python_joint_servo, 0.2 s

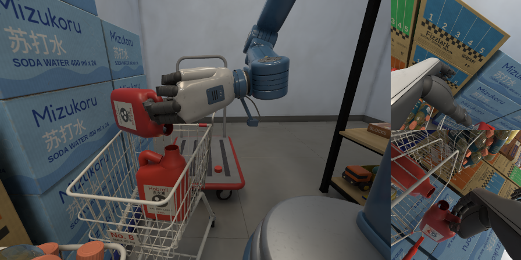R joints 17 34 -84 111 -63 -74 4, 544 -97 713, 85 -52 -9, 51 85 -15, 14, tips 22 51 176, 34 89 177, 9 84 178, -14 61 79, -31 60 72. L joints -9 49 -6 142 26 -48 102, 594 203 1005, 41 -80 -44, -88 -48 5, 136, tips 21 15 175, 30 -148 177, 6 -149 178, -18 -150 173, -40 -147 146. Torso joints 376. Camera 418 355 810, 7 -93 -35, -100 -6 -3
right.servo_j([0.295, 0.589, -1.459, 1.940, -1.093, -1.291, 0.072])
right.gripper.move(0.014)
right.move_thumb(0.022, 0.051, 0.176)
right.move_index(0.034, 0.089, 0.177)
right.move_middle(0.009, 0.084, 0.178)
right.move_ring(-0.014, 0.061, 0.079)
right.move_little(-0.031, 0.060, 0.072)
left.servo_j([-0.152, 0.854, -0.099, 2.474, 0.446, -0.846, 1.776])
left.gripper.move(0.136)
left.move_thumb(0.021, 0.015, 0.175)
left.move_index(0.030, -0.148, 0.177)
left.move_middle(0.006, -0.149, 0.178)
left.move_ring(-0.018, -0.150, 0.173)
left.move_little(-0.040, -0.147, 0.146)
torso.move(0.376)

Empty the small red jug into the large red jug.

right.servo_j([0.289, 0.577, -1.469, 1.910, -1.140, -1.301, 0.078])
right.gripper.move(0.000)
right.move_thumb(0.024, 0.081, 0.164)
right.move_index(0.032, 0.075, 0.173)
right.move_middle(0.008, 0.067, 0.169)
right.move_ring(-0.015, 0.060, 0.079)
left.servo_j([-0.153, 0.854, -0.098, 2.474, 0.446, -0.845, 1.775])
